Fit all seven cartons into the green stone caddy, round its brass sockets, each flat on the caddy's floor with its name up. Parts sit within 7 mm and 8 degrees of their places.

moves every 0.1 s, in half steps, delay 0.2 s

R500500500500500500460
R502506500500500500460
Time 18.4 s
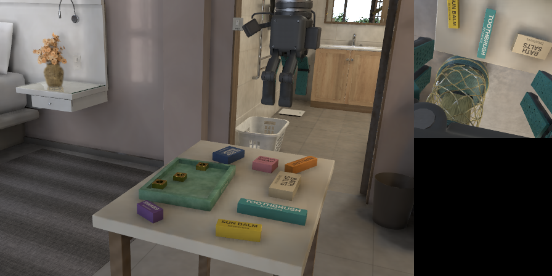C518 R536541432500600500542500591112e639435472

R504518499500498500460
R507548497500496500460
R511586498500494500468e472518508
R516612500500494500500e459524509
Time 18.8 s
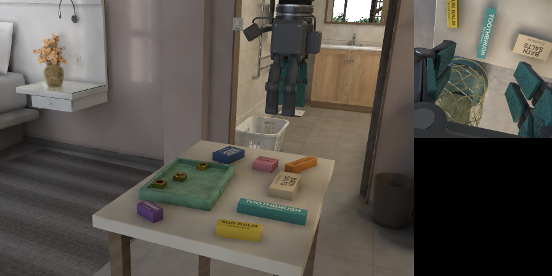C518 R537546432500600500541500591058e638436472

R516620500500494500500e452526506
R517620498500494500500e446528502
R515614497500494500500e443530497
R511588498500496500500e454524496
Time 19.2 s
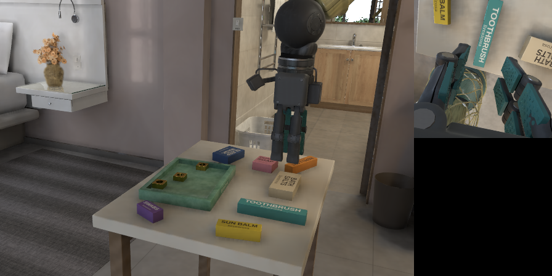C518 R541572431500600500537500593044e627442473

R504554499
R502524500
hold
hold
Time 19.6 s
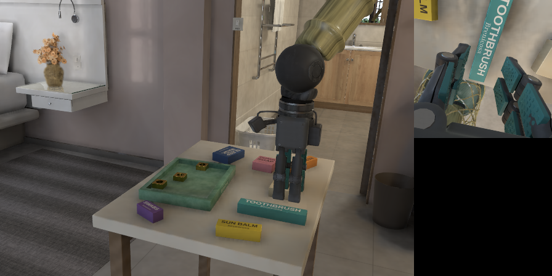C518 R542586431500600500535500594044e620446473

hold
hold
hold
R498498498
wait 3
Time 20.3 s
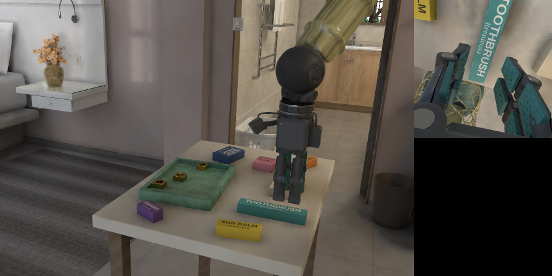C518 R542585431500600500535500594044e620446472

R500516500
R500530500
R498536500
R500532500
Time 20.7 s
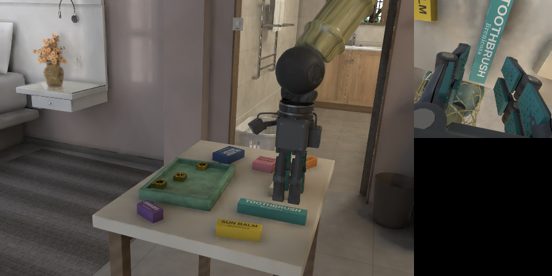C518 R542588431500600500535500594044e618447472

R502524500500498502500
R500514500500498502479
R500504500500500500500
hold
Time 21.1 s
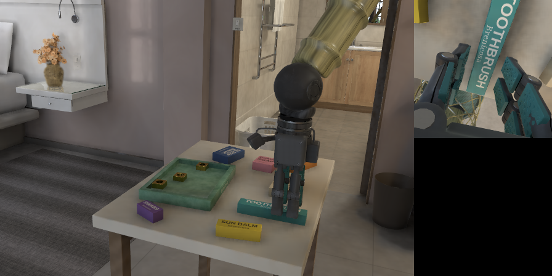C518 R542594431500600500534501594044e615449471

hold
R500496498
R500484500
R496466501500500500496e522492511
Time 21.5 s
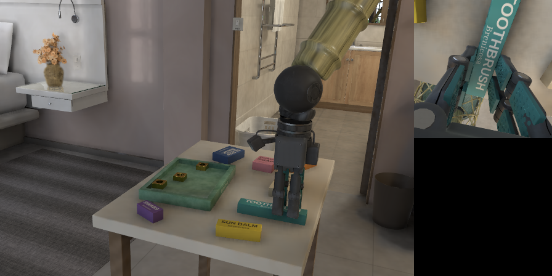C518 R542594431500600500534500594026e615449471

R478446507e525494516
R456438515e516500518
R421458525500498500500e486520517
R392484535500496500500e454542514
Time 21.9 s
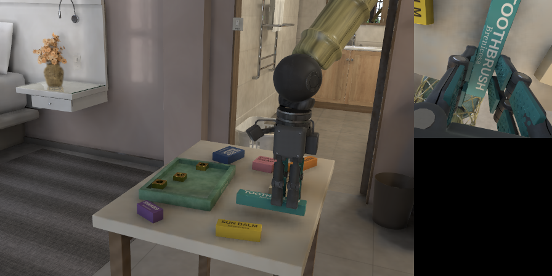C518 R538585433500600500534501594026e619447473

R380500541e438554511
R378504540502498500500e435558506
R381512539502496502500
R387522538
